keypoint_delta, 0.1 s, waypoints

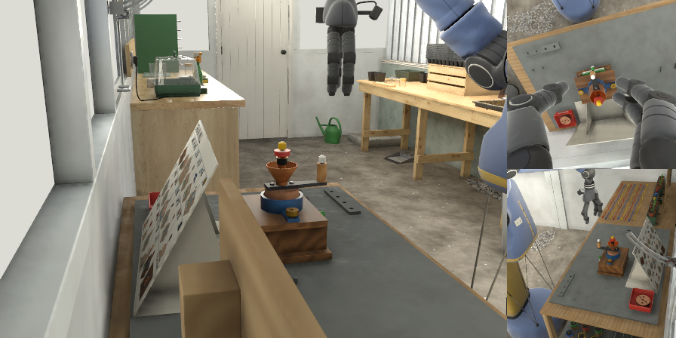R 178 111 1088, 0 100 0, -8 0 -100, 80, tips 0 -52 177, 15 51 178, -15 50 178. Base. Camera 487, 0 27 96, 100 1 0

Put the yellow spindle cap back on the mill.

done
